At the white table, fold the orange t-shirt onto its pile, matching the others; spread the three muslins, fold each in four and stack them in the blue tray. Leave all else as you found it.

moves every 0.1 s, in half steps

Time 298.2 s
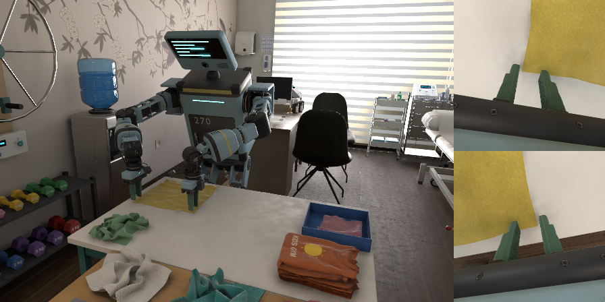C517 R401653570500600500465500406030e376580641 L467653548500600500535500594030e532572581

hold
hold
hold
L500498498
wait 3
R498506499 L500506500
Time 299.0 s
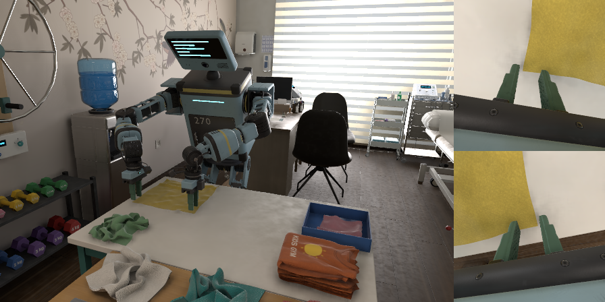C517 R401653570500600499465499406030e376580641 L467652547500600500535500594030e532572581

R496512499 L498512500
R496518499 L498518499
R496520499 L498520499
R496518499502500500500 L498520499
R496514499 L500516498
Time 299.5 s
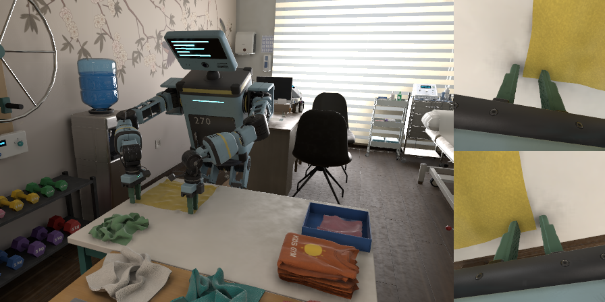C517 R399657570500600500465500406030e377582640 L467657547500600500535500594030e530575582

R500508498
L500506500
hold
hold
R500508500500500500485 L500506500500500500485
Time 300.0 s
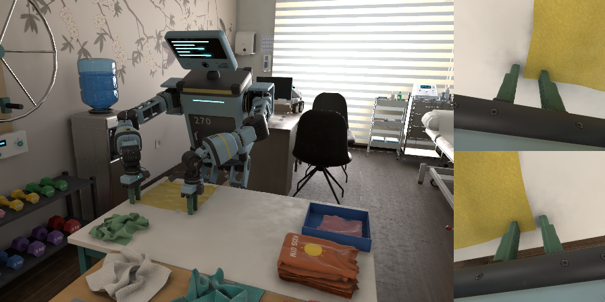C517 R399657570500600501465501406030e378583640 L467657547500600500535500594030e529575582

hold
hold
R498508499498500500497
L501506498500500500497
hold
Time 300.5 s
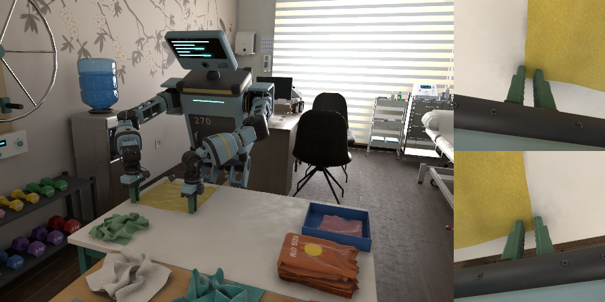C517 R399657570500600500465500406016e378583640 L467657547500600500535500594014e530575582

hold
R500508500500500500492 L501506498500500500493
R500508500500500500492 L501506498500500500493
hold
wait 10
L500506500500500500495
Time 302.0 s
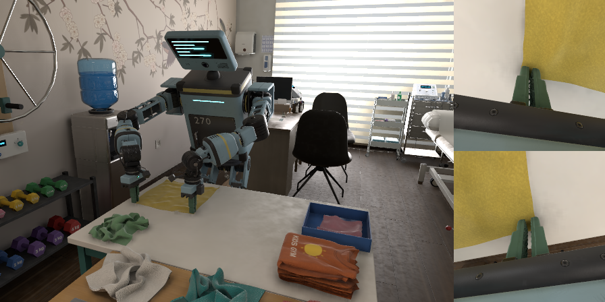C517 R399657570500600500465500406007e378583640 L467657547500600500535500594004e530576582

hold
hold
hold
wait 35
R500492502498500500500 L502492501498500500500
R501476506496500501500 L503476503
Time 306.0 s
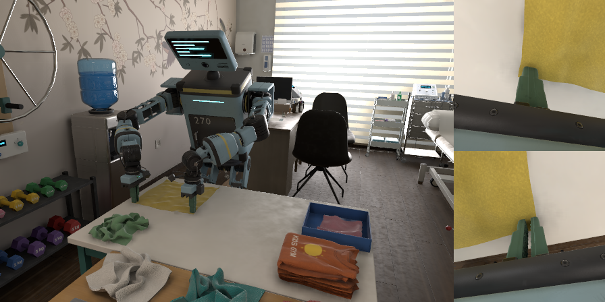C517 R399657570500600500465500406006e377582641 L467657547500600500535500594000e531575582

R502460508496500501494 L504462507496500501500
R503454514496500501500 L505456513496500501500
R506452517494500501500e471470516 L508454516496500501500
R507456519494500501500 L507458519496500501500
R503476514 L503478512
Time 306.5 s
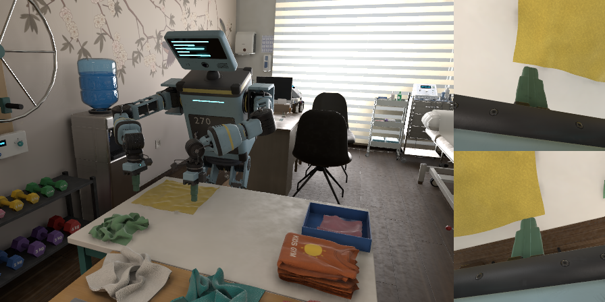C517 R401645574498600495465494406000e370576645 L468645551499600496535504594000e538568580

L501496504
L500502500500500500500
hold
R502500500
R500500500500500500533 L500500500500500500533
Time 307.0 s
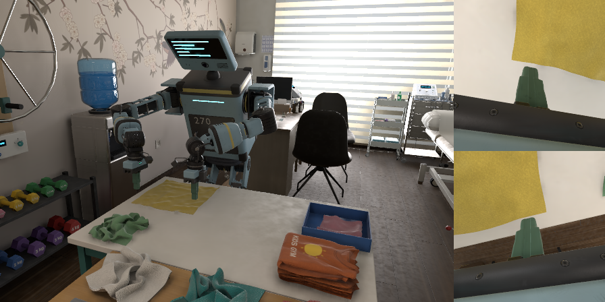C517 R401644574499600495465495406000e369576645 L468644551499600495535505594000e538567580

R496506493502500500500 L496506493502500500500
R494514485503500497500 L492512485504500499500
R495522481505500497500 L491520480506500500500
R493526479507500496500 L490524478508500500500
R495530481507500496500 L492528484508500500500
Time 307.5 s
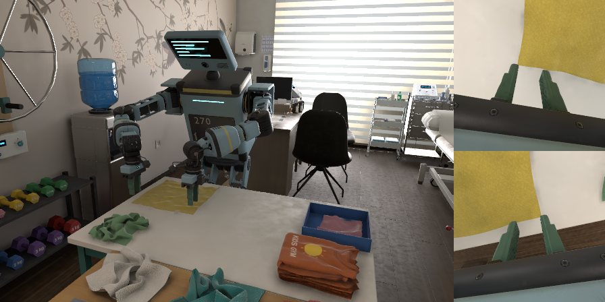C517 R399648570501600499465499406033e374578642 L466648547499600500535501594033e533571581

R497532486507500496500 L495530489508500498500
R499532494 L498532492
R500532498502500500500 L497532497502500500500
R500528500 L500528500
R500524500 L498524500
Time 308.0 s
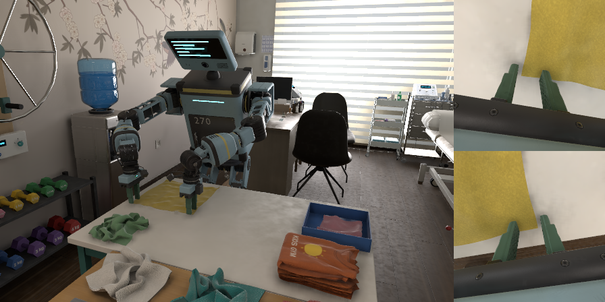C517 R399656568503600503465503406033e379582639 L466656546500600504535496594033e528577582

R500516500 L500514500
L500506500
hold
hold
R501508504500500498487 L501506504500500502487
R502508508 L502506508
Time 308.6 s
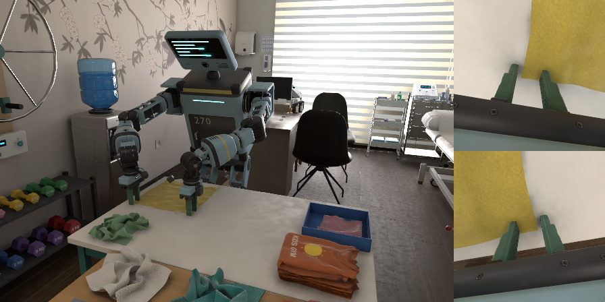C517 R399657569503600502465503406028e379583639 L466657546499600503535497594032e528578583

R502508508 L502506508
hold
hold
hold
hold
R501508504500500500490 L503508503498500500490
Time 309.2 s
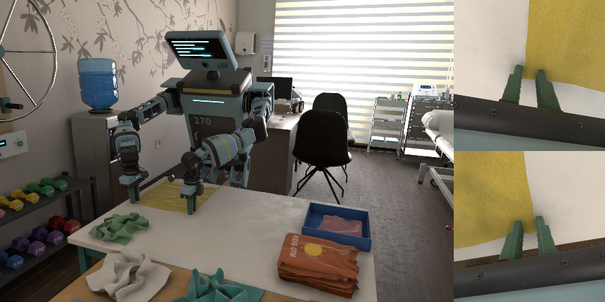C517 R399657569503600502465503406020e379583640 L466657547499600504535497594021e529577582

R501508506500500502490
L503508503
R498508500500500500500
hold
hold
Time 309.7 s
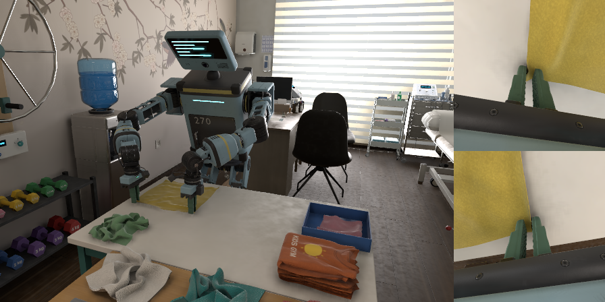C517 R400657570503600502465503406010e378583640 L466657547498600503535498594012e530577582

hold
hold
R499508502500500500495 L502508501500500500494
R499508504500500500495 L503508503500500500494
R499508504500500500495 L502508501500500500495
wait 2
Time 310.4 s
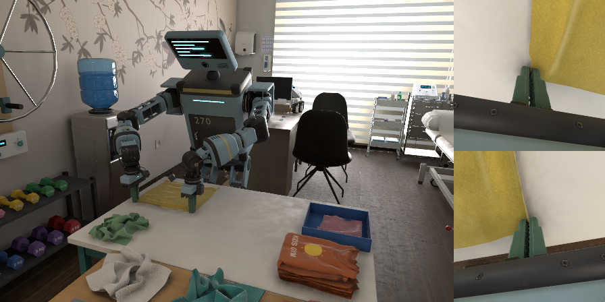C517 R400657570503600501465502406003e378583640 L466657548498600503535498594004e530577582

hold
hold
R499494504500500502500 L504494501498500499500
R500478508499500502500 L505480505496500499500e515476492
R500460508495500503500e474472511 L504462507494500500500
R503454514493500504500 L505456513494500500500
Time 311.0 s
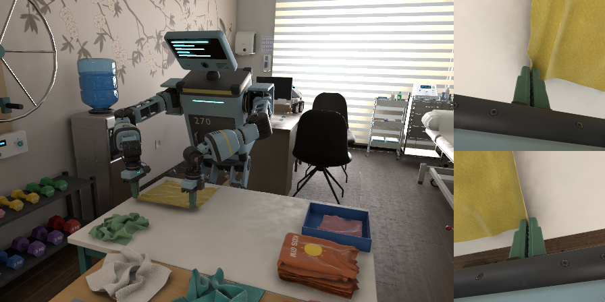C517 R400651572501600499465499406002e374580642 L467651549499600499535501594002e533573581

R504452517493500506500 L508454516494500501500
R507456519495500505500 L509458518494500501500
R505472511497500503500 L505472511496500499500
R500492506
hold
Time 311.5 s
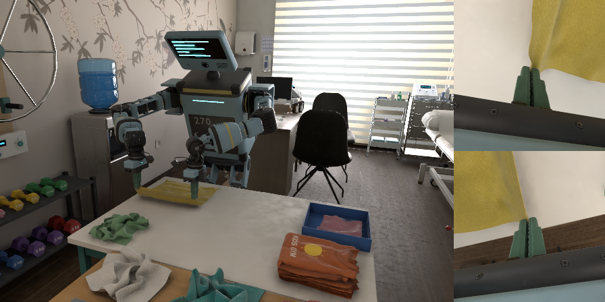C517 R401644575498600495465495406002e369576645 L468644552498600495535505594002e538567580

L500502500
hold
R503494503498500500500 L503494505498500500500
R506474517494500501500 L506476517495500503500
R510456532491500504500 L512458530491500504500
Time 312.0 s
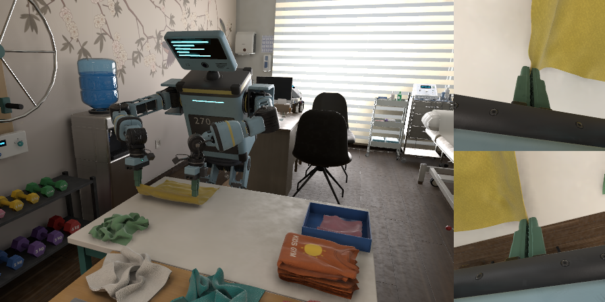C517 R402640577497600492465492407002e367574647 L469641554497600492535508593002e541566579

R513450544487500505500 L516452539488500503500
R517458551489500505500 L518456545488500503500
R517466551489500505500e470478530 L519466549489500505500e535470501
R517476549489500505500 L519474549491500504500
R517482549491500504500 L518480547490500502500
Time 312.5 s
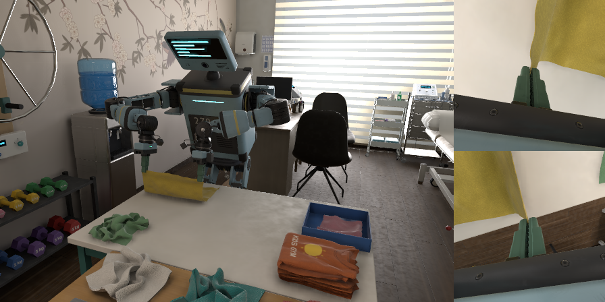C517 R407630591493598480466479408002e358569655 L473630567493598482534520592002e551558580

R517486549491500504500 L518484545488500503500
R516490546490500502500 L517488543491500504500
R515494542492500502500 L516492539493500504500
R512496538495502503500 L515494533492500502500
R510498531497500503500 L511498528494500501500
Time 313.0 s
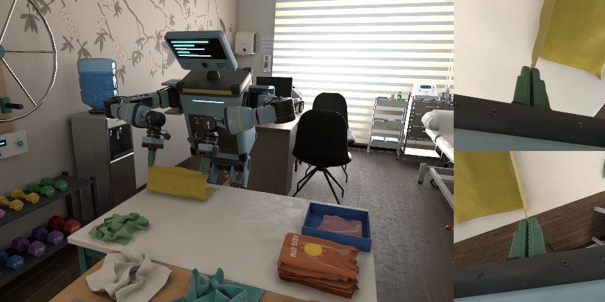C517 R411627603490596473467471410002e354569661 L477627578489596473533529590002e557556581

R504500516 L506500515
R501502504500500500500
hold
R500500500
hold
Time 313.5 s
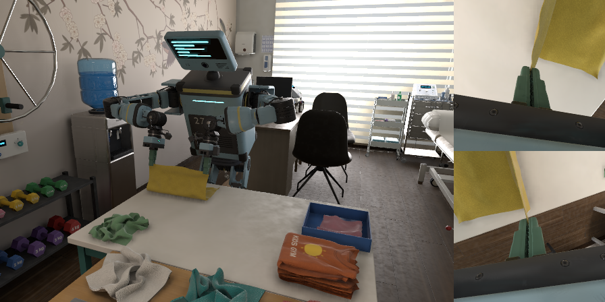C517 R411628604490596472467470410002e354569661 L478627579489596473533530590002e557556581

hold
hold
hold
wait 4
R503506512499500502500 L505506511498500500500
R507512521497500503500 L509512520494500501500e498500500
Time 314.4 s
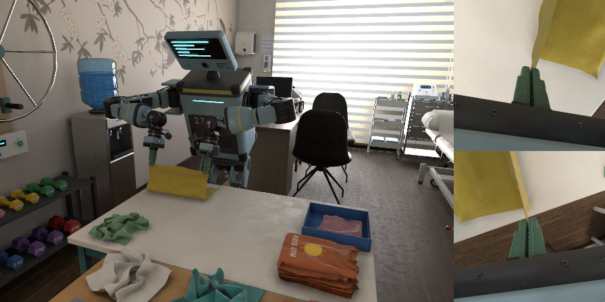C517 R412628605490595472467470411002e354569662 L478628580489595472533530589002e557556581

R511518528494500501500 L511518528494498501500
R512520532492500502500 L512520532494500501500
R513526536492500502500e500514508 L513524536492500502500
R516528537493502504500 L516528537490500502500
R516532537491502504500 L516534537490500502500
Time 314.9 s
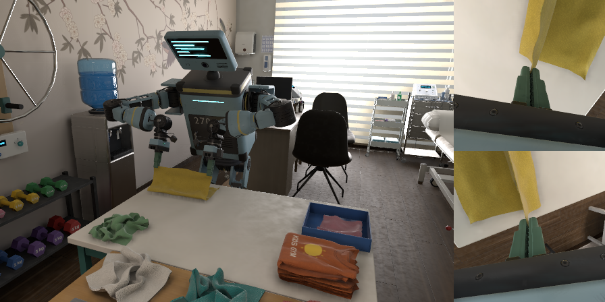C517 R415634614487593465467463413002e353573664 L481634589487593465533537587002e557560581

R514538538489500505500 L516538537491500504500
R514540538489500505500 L513538536489500505500
R513540536488500503500 L513540536489500505500
R512542532489500505500 L512542532488500503500
R511540528489500505500 L511542528488500503500
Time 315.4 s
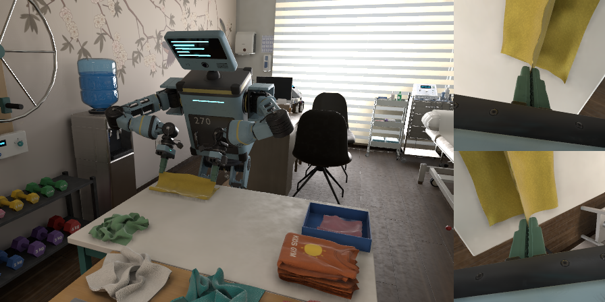C517 R419645624483588456469453417002e355584666 L485645599483588456531547583002e554571581

R510538524489500505500 L510538524489500505500e481540505
R507534521488500503500 L507534521489500505500e481536505
R504530517490500502500 L506530515490500502500
R503526512493500504500 L505526511492498502500
R504516507 L504516507494500501500
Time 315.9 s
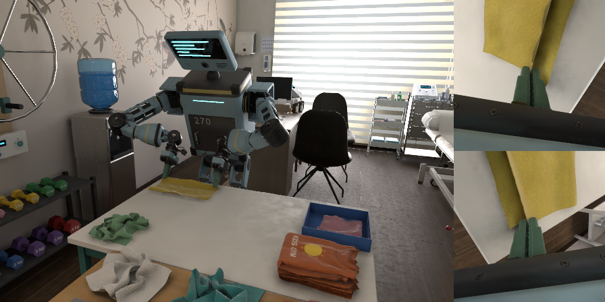C517 R421654629481583447471444422002e357593668 L487654604481583448529556578002e549581582

R502506501498500500500 L502506501498500500500
R500500500
L500500500
hold
hold
R500500500500500500518 L500500502500500500518
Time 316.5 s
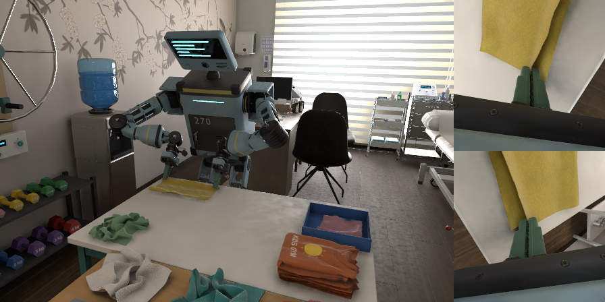C517 R421654629481582447471443423002e358593668 L487654604480583447529557577002e549582582

R501496506e501494496 L501496506
R502494510 L504494509
hold
R501500504 L500500502
L500498500
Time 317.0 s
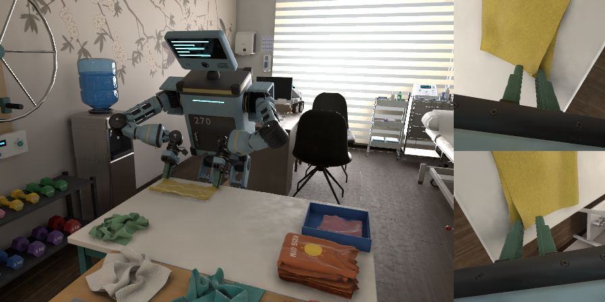C517 R421653631481582447471443423020e358593667 L487653606480582447529557577020e549582583

hold
hold
hold
R504500509506500499500 L504502509504500499500
R507500519510500498500 L507502519509500496500
R509502520511500495500 L507502521513500495500
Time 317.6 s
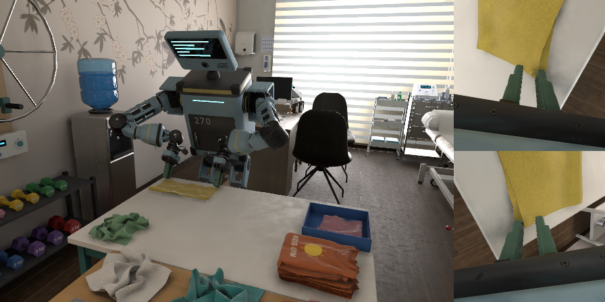C517 R422653632481584450471446421020e358593667 L488653608482584450529554579020e549582583

R507502519513500495500 L507500521513500495500
R506500515515500494500 L506500515515500494500
R505496511517500494500 L505498511517500494500
R502486510521500493500 L504486507521500493500e511470493
R502474508523500492500 L501472506523500492500e513458493
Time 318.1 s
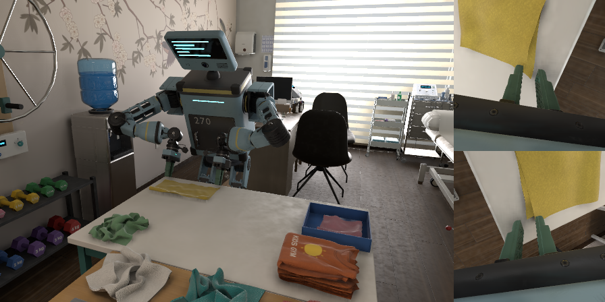C517 R424652636486592463468461414020e356590667 L490652612487592464532539586020e552579582

R501462506523500492500 L501462506523500492500
R503456503522500490500 L501456506523500492500
R504456499518500491500 L500456500519500495500
R504454493513498493500 L498454490514502497500
R504454484511498493500e497462486 L495454481512502497500
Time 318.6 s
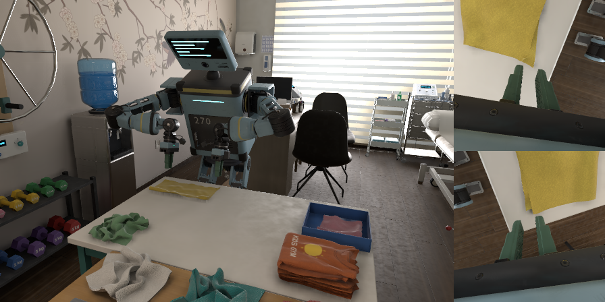C517 R425641637494598480466480408020e354581666 L490640612492598481534521592020e557567581

R506454476509500494500 L493454473512500499500
R509454469509500494500 L492454467512500499500
R510454467509500494500 L491454463510500499500
R510456465509500494500 L490456459510500498500
R509456463509500496500 L489456457510500498500
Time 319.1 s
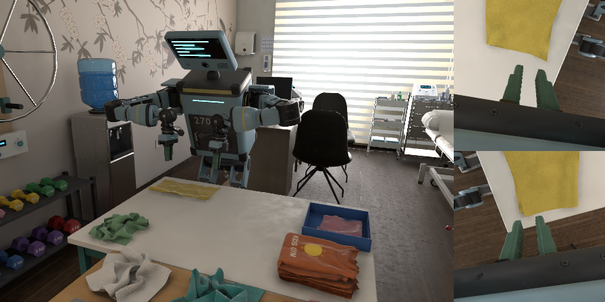C517 R427628628500599489465489407020e355572660 L488628602493599492535510593020e563558582

R511458462507498496500 L490458459508500500500e509470504
R510462467507498494500 L491464463506500500500
R505478480 L494478477504500499500
hold
hold
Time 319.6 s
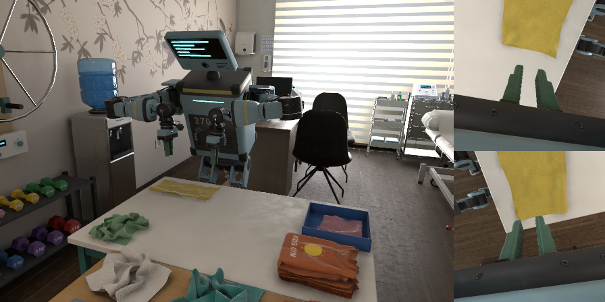C517 R429620621503600494465495406020e358569656 L486620595493600497534505594020e564553582

hold
hold
R500500500
hold
L500502500
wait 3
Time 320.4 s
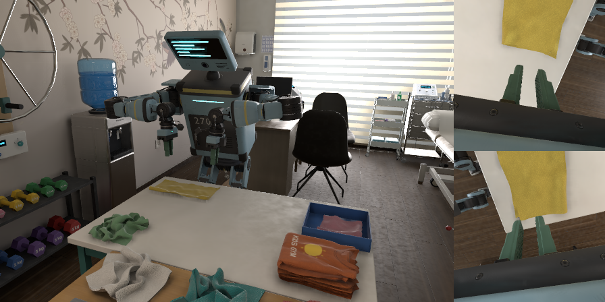C517 R429620621503600493465495406020e357569656 L486621595493600497534505594020e564554582

R511500501500508500513 L498500492500508500513
R522502505500514500500 L494502485500514500500
R530502505502518500500 L493502481502518500500
R532502504502520500500 L493502479502520500500
R534504506502522500500 L490502478500522500500
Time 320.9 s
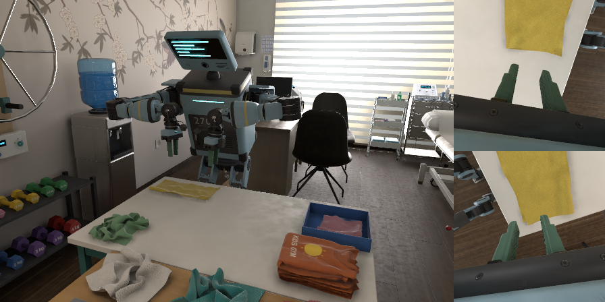C517 R435621622502600494453495412033e361570651 L484621591493600499546504589033e564554582

R536506505502524500500e528502470 L490504478500524500500
R538506505502526500500 L490506476502526500500
R542506504501528498500 L491506473502528500500
R544508503501530498500 L492508475500530500500
R544508501502532500500 L490508476500532500500
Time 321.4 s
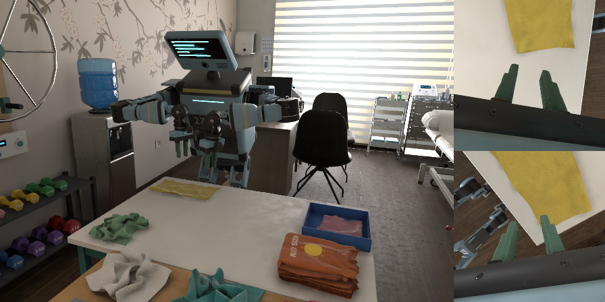C517 R445623623501600494432497426033e370572643 L482623584494600501568503574033e562556582

R544508501502532500500 L490508478500532498500
R545510499502532500500 L491510480500532498500
R547510497501534498500 L494512483502534500500e489502499
R546512493501536498500 L494512485502536500500
R545512491502536500500 L495512489500536500500
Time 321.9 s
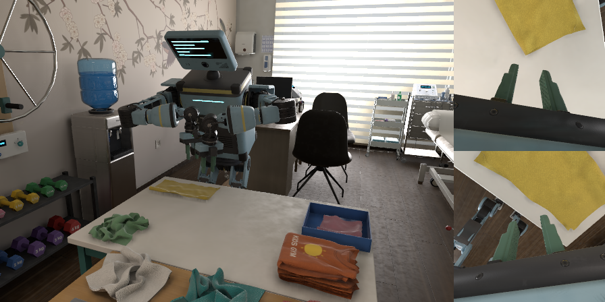C517 R458625623500600495412498452033e382575635 L480625579495600504588502548033e558557581

R545514489502534500500 L497514495500534500500
R546514484500532500500 L499514496500532500500
R547516480500532500500 L498516499500532500500
R546516478500530500500 L496518501499530502500
R546518476500530500500 L496520501499530502500
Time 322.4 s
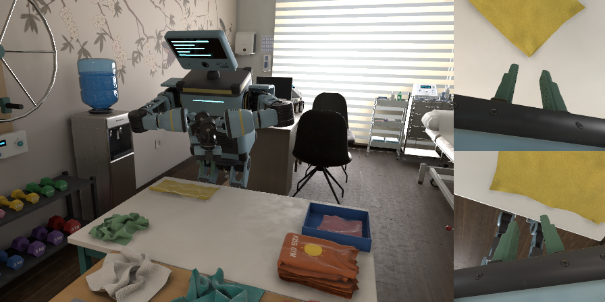C517 R470630618498600496402497481033e396580630 L479630578496600506598503519033e556560580

R544522477498530500500 L496522501499530502500
R542522477499530502500 L494522501500528502500e491506498
R538522478500528502500e545508489 L494522501500528502500
R534524479500528500500 L496522501499528502500
R528524481498526500500 L498524500498526500500
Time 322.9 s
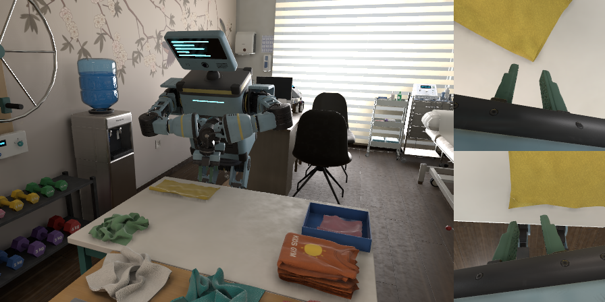C517 R481636612495600497401496509033e409583627 L478636579496600507600505491033e554563580

R523524484500524500500 L498526500498526500500
R517524485500522500500 L498526500500522502500
R512526491498518500500 L498524500500518502500
R511526493498514500500 L500526500498514500500
R508526492500510500500 L500526502498510500500
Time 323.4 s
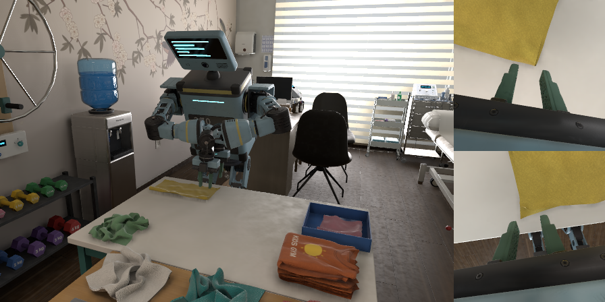C517 R486643608494600497404495528033e415587627 L477643579497600507596505472033e553567580

R505526495500508500500 L501526504500508500500
R503526495500508500500 L503526503500506500500
R503524495500506500500 L502526501500506500500
R501520498500506500500 L502520501500506500500
R500512498 L500512502
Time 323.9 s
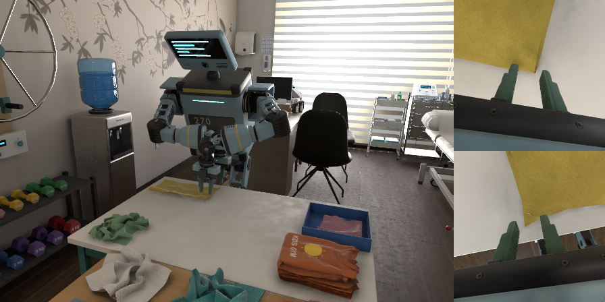C517 R487650607493600498406495535033e417591628 L478650579497600507594505466033e552570581

R500504498
hold
hold
R498506499 L500506502
R493512496 L500512502
R492518494 L500518502e498502500
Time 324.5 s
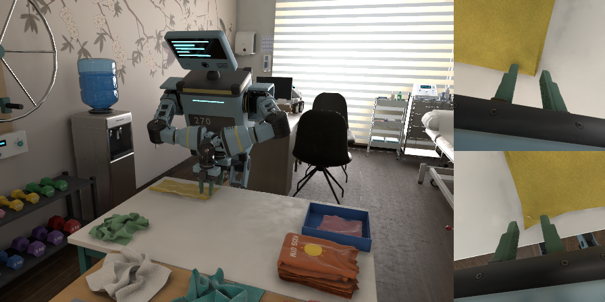C517 R486651606493600498406495535033e417592629 L478652580497600507594505465033e552572581

R493520496 L500520502500500502500
R495522497500500502500 L500520502
R498522499 L500522502
R500518500 L500518500
R500516500 L500516500
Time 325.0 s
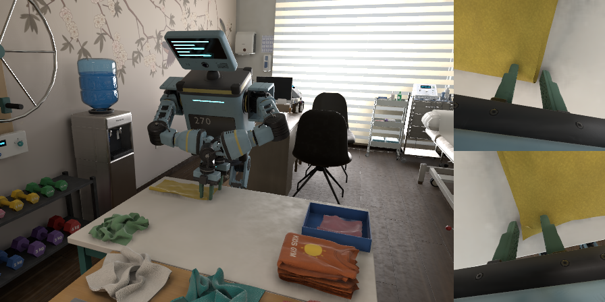C517 R485657606492600498406494535033e417594630 L478657580496600507594506465033e552574581

R500510500
hold
hold
R500506500500500500487 L500510500500500502487
hold
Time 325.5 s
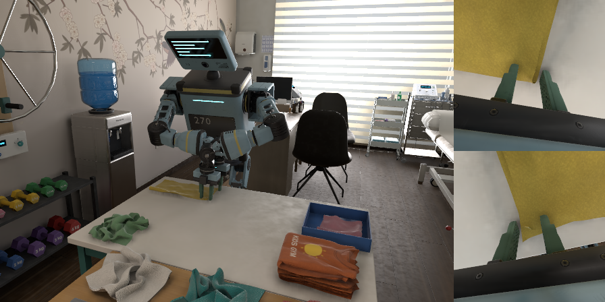C517 R485658606493600497406494535029e417594630 L478657580497600506594505466034e551574581

hold
L492508502
hold
L492508502503502503496
hold
